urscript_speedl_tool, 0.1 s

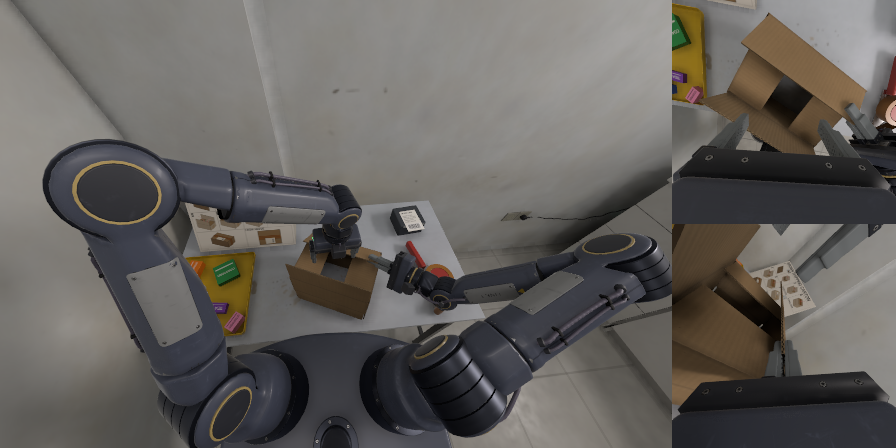R 116 633 348, -80 20 57, 19 -82 55, 3. L -7 553 315, -7 99 8, 98 5 18, 100. Base. Camera 867, 0 79 61, 100 0 0

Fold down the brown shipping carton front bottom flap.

speedl(in_tool([0.000, 0.000, 0.000, 0.00, 0.00, 0.00]), a=5) # right
rq_move(254) # right
speedl(in_tool([-0.076, -0.028, -0.025, 0.13, 0.32, -1.06]), a=5) # left
rq_move(25) # left
set_base([0.000, 0.000, 0.00])
